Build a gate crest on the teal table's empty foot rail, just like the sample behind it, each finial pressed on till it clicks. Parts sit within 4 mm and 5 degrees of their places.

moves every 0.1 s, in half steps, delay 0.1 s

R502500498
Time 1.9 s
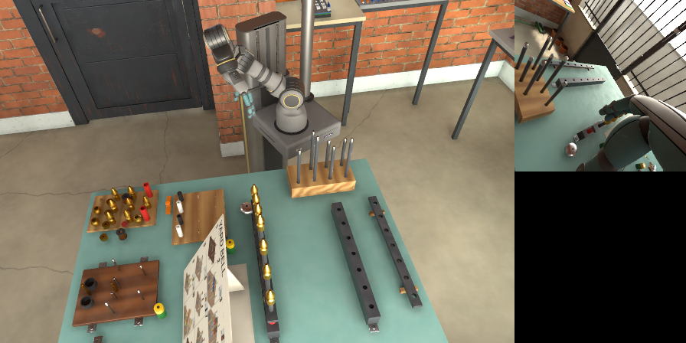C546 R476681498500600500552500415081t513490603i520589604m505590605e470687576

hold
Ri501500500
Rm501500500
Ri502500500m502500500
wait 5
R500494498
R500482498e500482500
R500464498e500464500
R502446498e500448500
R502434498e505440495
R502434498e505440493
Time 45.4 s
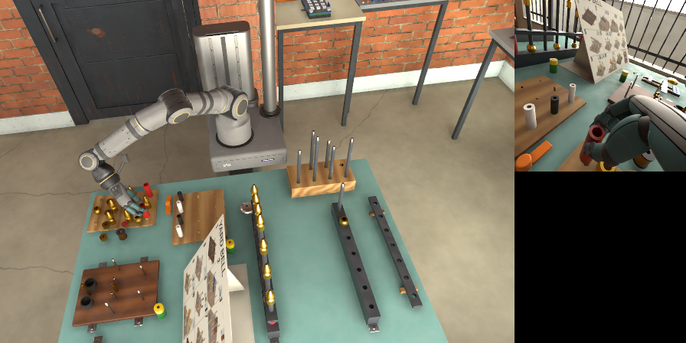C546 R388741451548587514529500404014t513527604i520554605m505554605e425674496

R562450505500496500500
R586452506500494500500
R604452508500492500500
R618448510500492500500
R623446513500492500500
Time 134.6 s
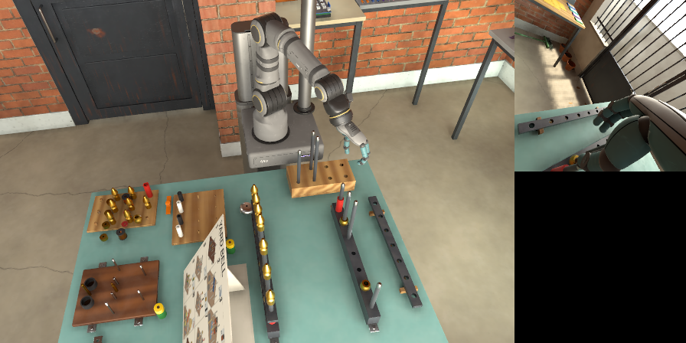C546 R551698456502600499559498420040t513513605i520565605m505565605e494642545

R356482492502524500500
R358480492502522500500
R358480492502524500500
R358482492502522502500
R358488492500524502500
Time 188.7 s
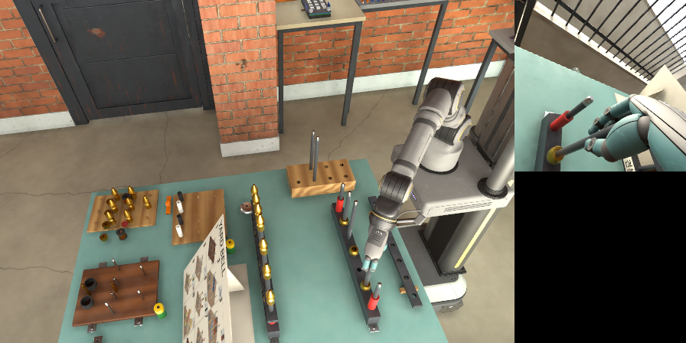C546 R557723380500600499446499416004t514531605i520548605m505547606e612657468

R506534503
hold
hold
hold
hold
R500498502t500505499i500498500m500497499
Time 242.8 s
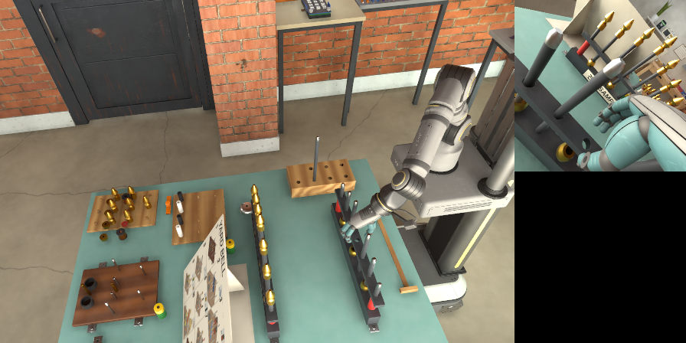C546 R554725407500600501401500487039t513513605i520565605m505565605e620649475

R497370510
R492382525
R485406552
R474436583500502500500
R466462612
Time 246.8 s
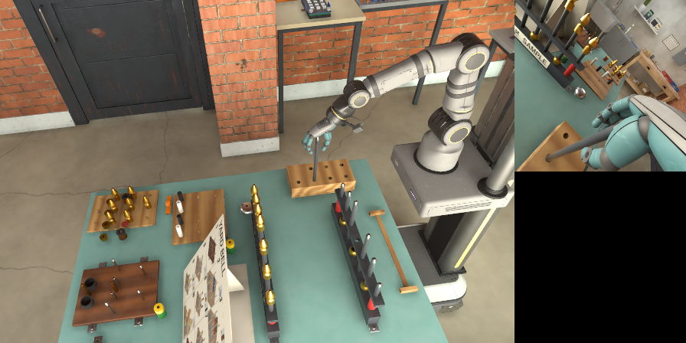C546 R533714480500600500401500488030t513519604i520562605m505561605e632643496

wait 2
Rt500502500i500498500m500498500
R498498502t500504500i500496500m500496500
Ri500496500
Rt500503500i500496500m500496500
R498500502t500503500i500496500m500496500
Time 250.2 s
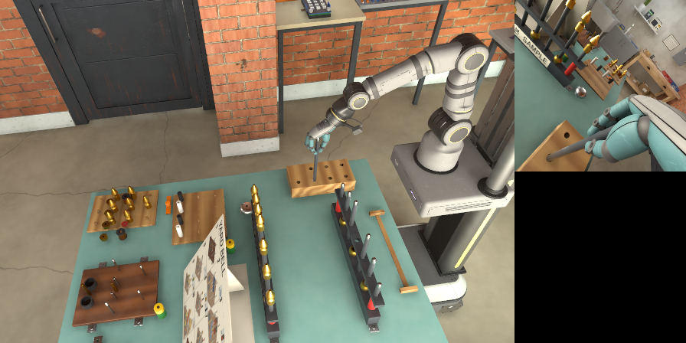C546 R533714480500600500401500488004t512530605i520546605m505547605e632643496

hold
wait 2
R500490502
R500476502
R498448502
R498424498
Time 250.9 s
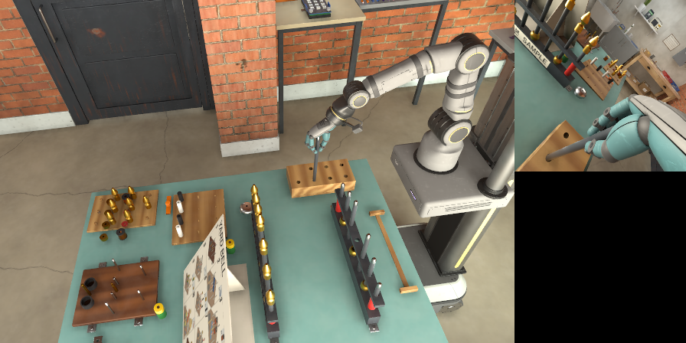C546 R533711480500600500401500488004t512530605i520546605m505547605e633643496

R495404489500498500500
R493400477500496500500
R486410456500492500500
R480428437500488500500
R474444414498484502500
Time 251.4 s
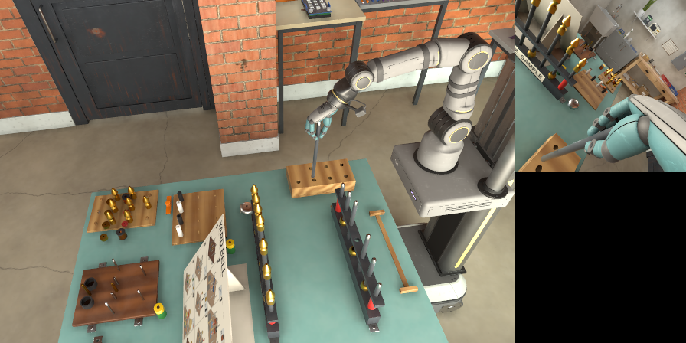C546 R531693474500600500401500484004t512530605i520546605m505547605e633643496

R468454397498482502500
R464456382498480502500
R464458378500480500500
R470460379500478500500
R484464383500478500500
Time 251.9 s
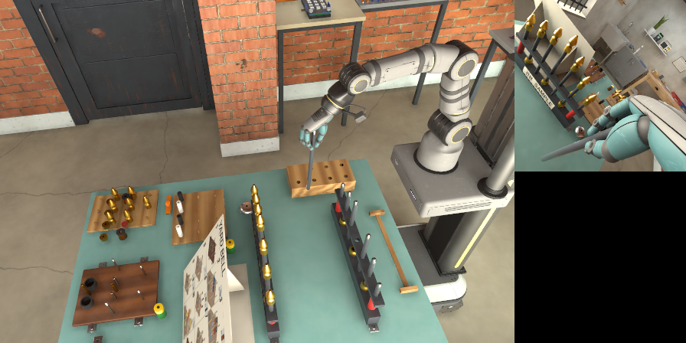C546 R524684450500600500404500471004t512529605i520546605m505547605e621646489

R505468388498478502500
R527474393498478502500
R554480400498478502500
R575486407498478502500
R593490412498478500500
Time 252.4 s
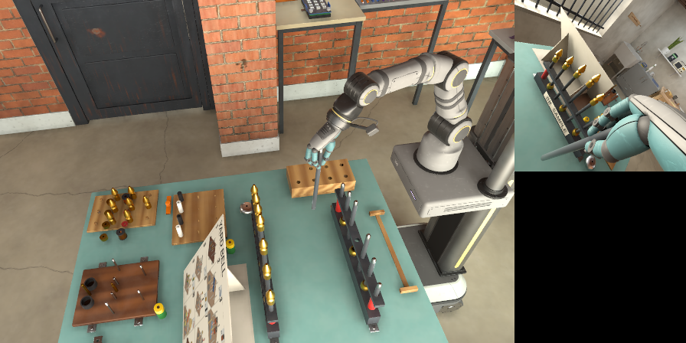C546 R530679428499600499410499456004t512529605i520546605m505547605e618648484

R601494415500478500500
R598500421500478500500
R589506427500480500500
R573514441498484500500
R557522455498488500500
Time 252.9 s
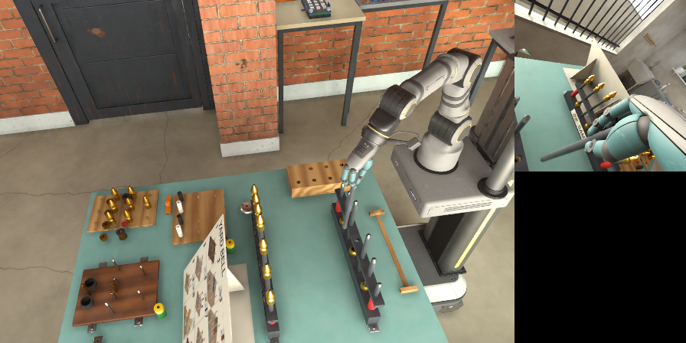C546 R550680411499600499418499443004t512530605i520546605m505547605e625646484

R538526473498492500500
R522524485
R509516495500498500500
hold
hold
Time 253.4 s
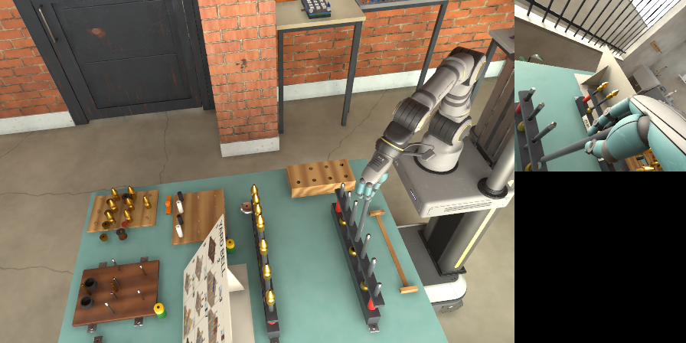C546 R555684407499600499420498440004t512530605i520546605m505547605e627645484

hold
hold
hold
R497496504
hold
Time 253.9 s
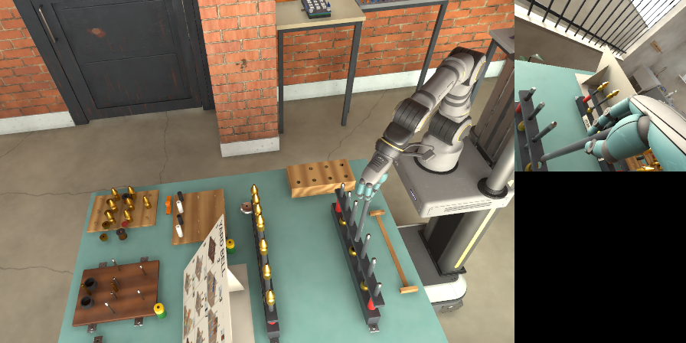C546 R555684407499600499420498440004t512530605i520546605m505547605e627645484

hold
R499498504
hold
hold
hold
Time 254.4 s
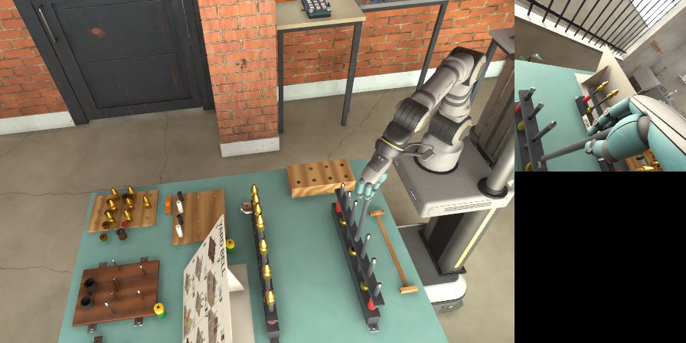C546 R555684407499600499420498440004t512530605i520546605m505547605e627645484

R498496502502500498500
R496496501
R496498501505500497500
R496498501505500497500
R496498501505500497500
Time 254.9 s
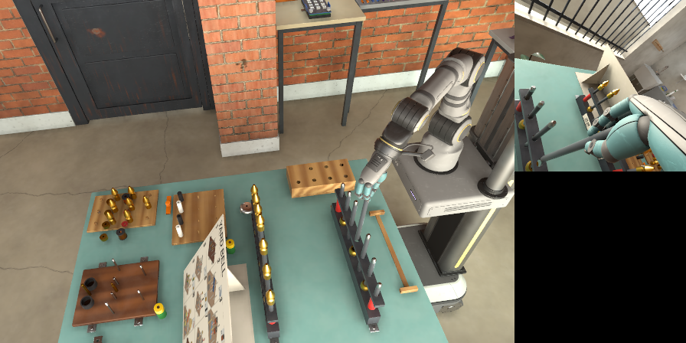C546 R555684407501600501420501440004t512529605i520546605m505547605e626645483

R496498501505500497500
R496498501
R498498502
hold
hold
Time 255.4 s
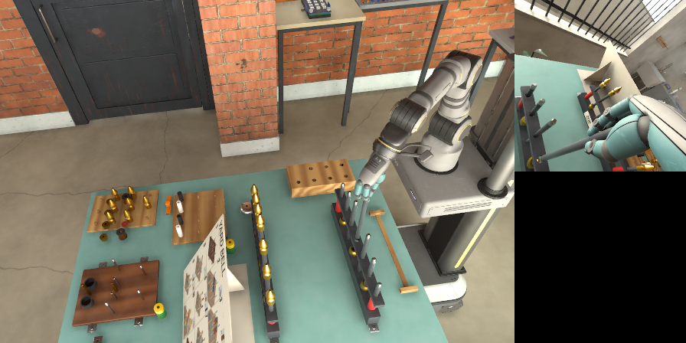C546 R554684407502600503420504440004t512529605i520546605m505547605e624646482

hold
R500504502
R501510504
R503514505
R501514504
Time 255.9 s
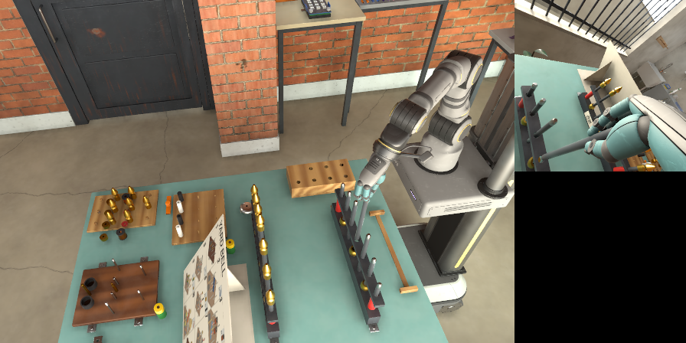C546 R555686407502600503420503440004t512529605i520546605m505547605e625646482

R501514504
R500512502
R500508502
hold
hold
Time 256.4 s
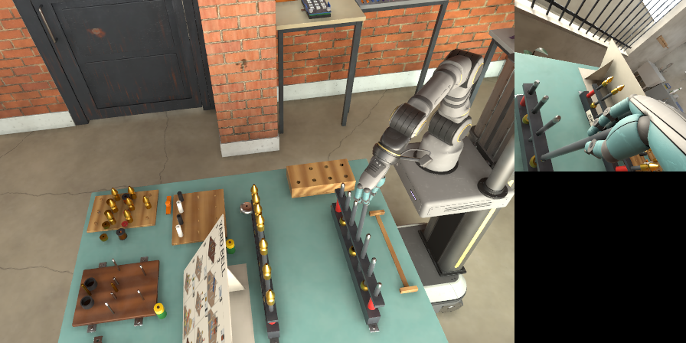C546 R555688407502600503420503440004t512529605i520546605m505547605e625646483

hold
R498504502
R497514504
R497530504
R499542504
R499544504
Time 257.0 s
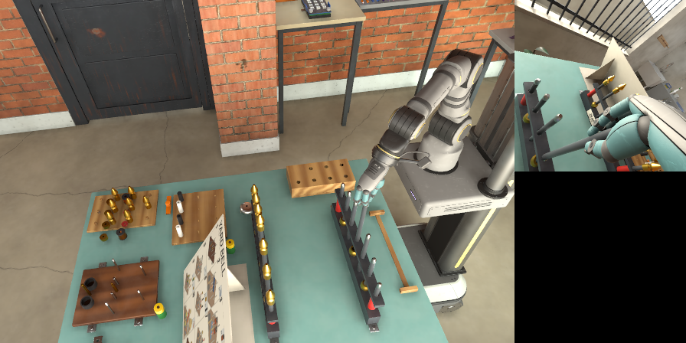C546 R555691407502600503420503440004t512529605i520546605m505547605e625646483

R500540502
R500530502
R500520502
R500514502
R497510504
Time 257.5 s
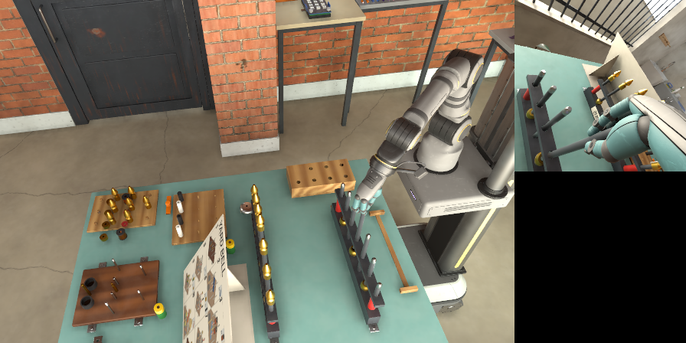C546 R555699407502600503420503440004t512529605i520546605m505547605e625646483

R498506502
hold
hold
R500498502
hold
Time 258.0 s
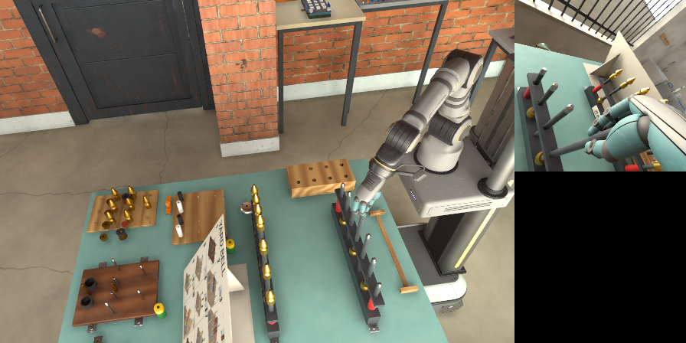C546 R555700407502600503420503440004t512529605i520546605m505547605e625646483

hold
R500504502
R500510502
R500518502
R500522502
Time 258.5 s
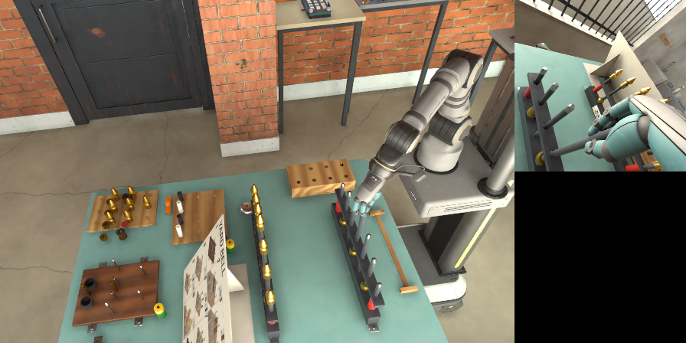C546 R555701407502600503420503440004t512529605i520546605m505547605e625646482

R500520502
R500516502
R500512502
R498508502
R498504502
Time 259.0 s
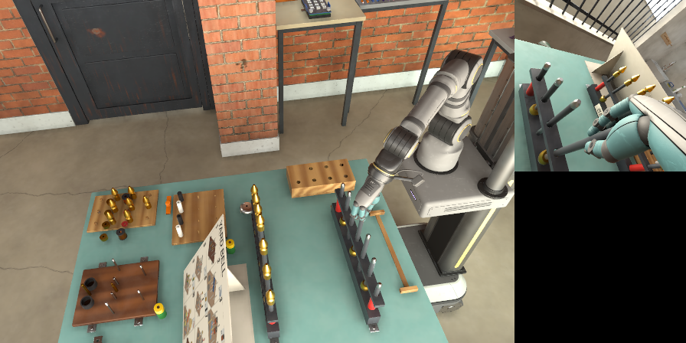C546 R555706407502600503420503440004t512529605i520546605m505547605e625646482

hold
hold
R500498502
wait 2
R500504502
R500514502
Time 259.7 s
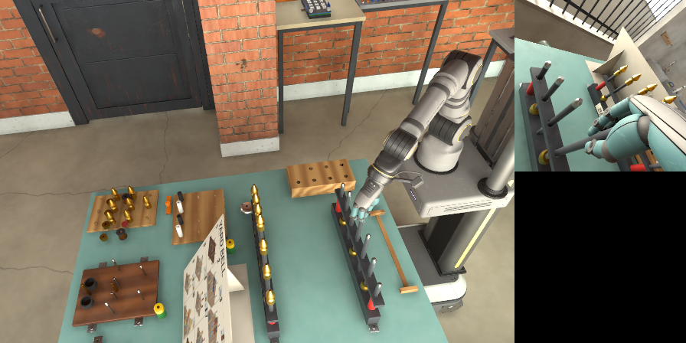C546 R555706407502600503420503440004t512529605i520546605m505547605e624646482

R500532500
R500542500
R500542500
R500532500
R500518500
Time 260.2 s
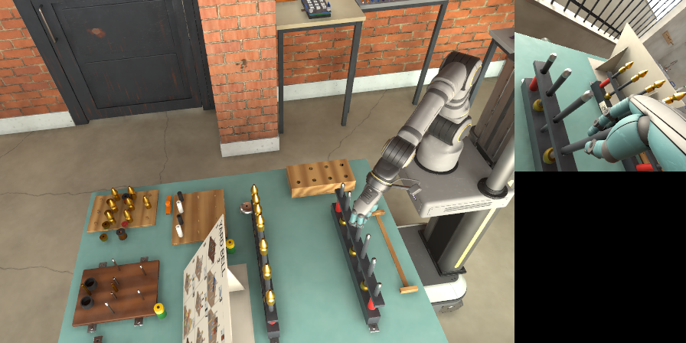C546 R555714407502600503420503440004t512529605i520546605m505547605e623647481

hold
R500500502
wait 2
R500500502t500504499i499497499m500498499
Rt500501500i500500501m500499500
Rt500499500i500501500m500501500
Rt500498500i500502500m500502500
Rt500498500m500503500
Rt500497500i500503500m500503500
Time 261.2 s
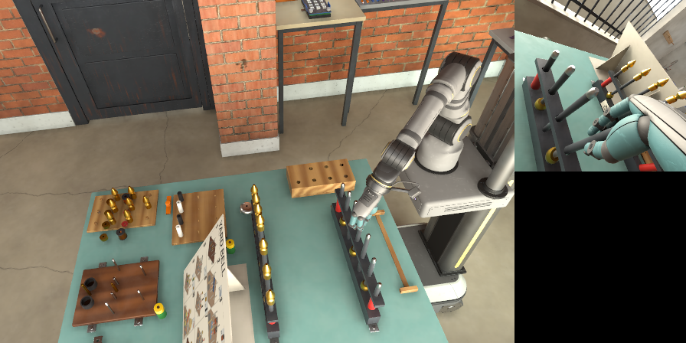C546 R555715407502600503420503440008t512527605i520548605m505549605e623647481

Rt501493499i500509500m500508500
Rt501489499i500513500m500512500
Rt501491499
Rt500495500
hold
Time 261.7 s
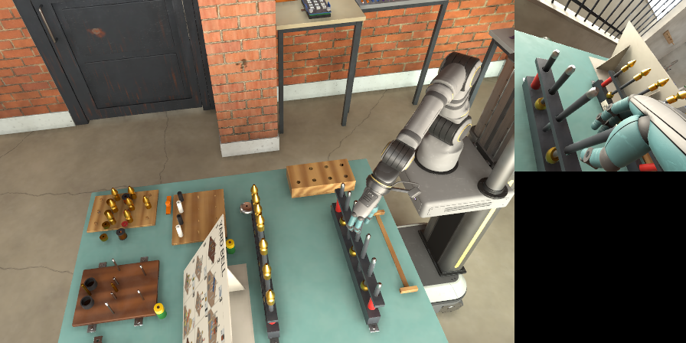C546 R555715407502600503420503440031t513517604i520561605m505561605e623647481

hold
R498490502
R498478502
R498450502
R500420502
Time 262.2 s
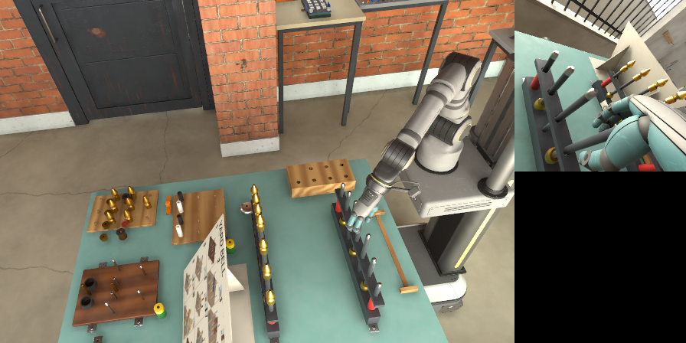C546 R555713407502600503420503440033t512516605i520562605m505562605e623647481

R500396502
R500382502
R498392502
R498416502
R498448502
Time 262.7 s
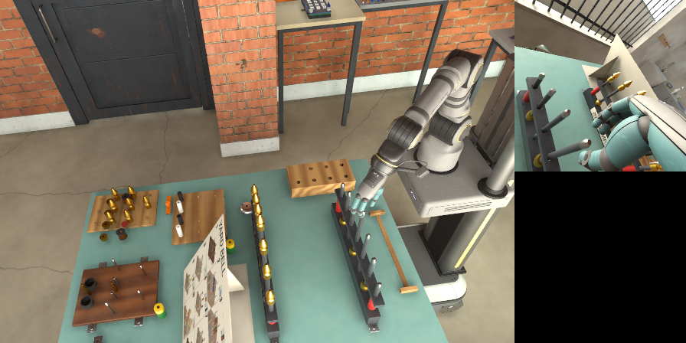C546 R555692407502600503420503440033t512516605i520562605m505562605e625646482

R500474502
hold
R500496502
hold
hold
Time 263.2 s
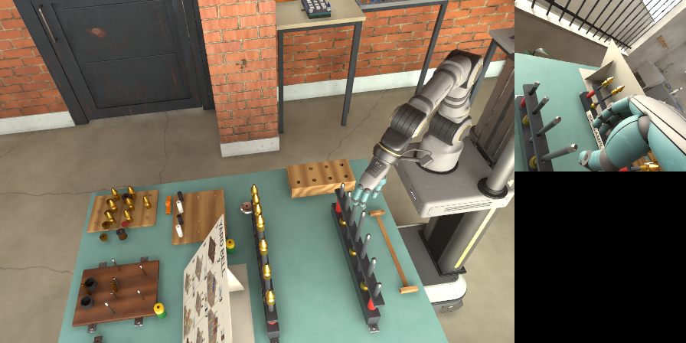C546 R555687407502600503420503440033t512516605i520562605m505562605e625646482

B499498502
B496492510
B492483521
B487473533
B484463543
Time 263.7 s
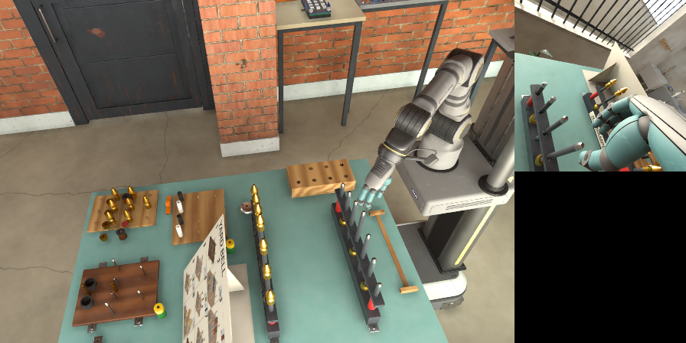C546 R561688408502600503423504436033t512516605i520562605m505562605e628646487

B480455553
B478448562
B475442570
B474436576
B472432580
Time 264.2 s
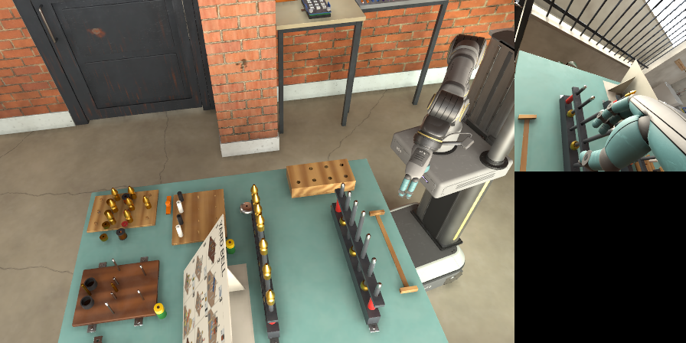C546 R590687417501600504438503421033t512516605i520562605m505562605e637646509

B472430582
B471430583
B472431582
B473433579
B474437575
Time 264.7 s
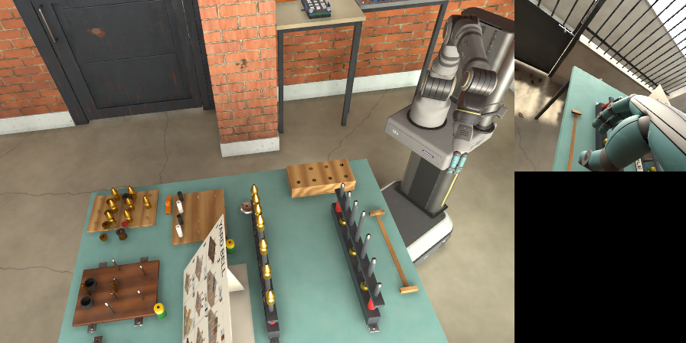C546 R622687439500600504463503407033t512516605i520562605m505562605e642646539

B476443569
B478449561
B481456552
B484465542
B488475532
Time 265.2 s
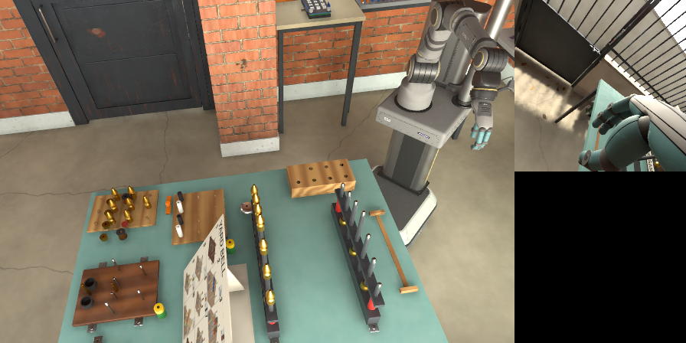C546 R641687459499600503482503402033t512516605i520562605m505562605e641646561

R499502496 B493484520
hold
B501495503
B504493505
B508486510
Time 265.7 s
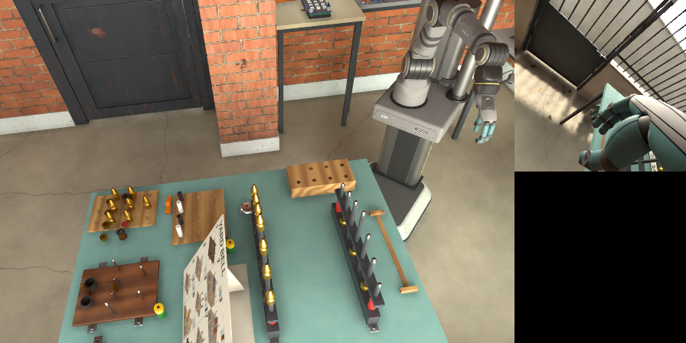C546 R644688462499600504486503401033t512516605i520562605m505562605e639646565

B512480514
B515473518
B518468522
B522463525
B525459529
